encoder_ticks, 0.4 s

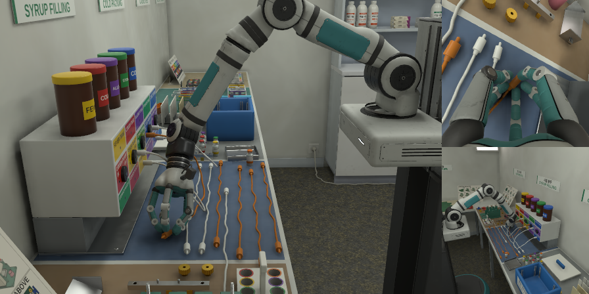R joints -7 54 93 68 43 -21, 649 230 833, 11 65 -75, 90 -39 -21, 23, tips 0 -20 146, 19 -6 146, 11 15 146, -11 17 146, -19 -7 146. Torso joints 697. Base. Camera 496 1192 1375, 2 -94 -33, -100 -2 -2
1972,2664,3101,2822,2539,1804,23,0,-20,146,19,-6,146,11,15,146,-11,17,146,-19,-7,146,697,0,0,2048

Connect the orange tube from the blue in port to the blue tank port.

2037,2731,3095,2999,2711,1600,20,0,-18,146,17,-5,145,9,13,145,-10,14,145,-15,-5,145,697,0,0,2048
